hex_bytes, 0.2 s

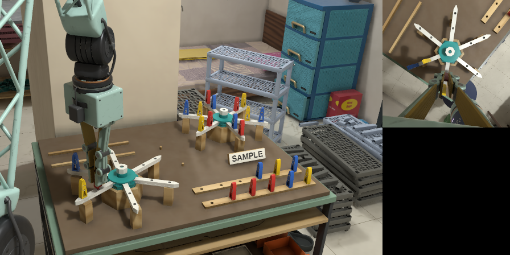R -206 639 986, 0 100 0, 78 0 -63, 11. Base. Camera 1538, 2 45 89, 100 -5 0

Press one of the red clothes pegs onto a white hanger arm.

801801836800800800FF5800800800
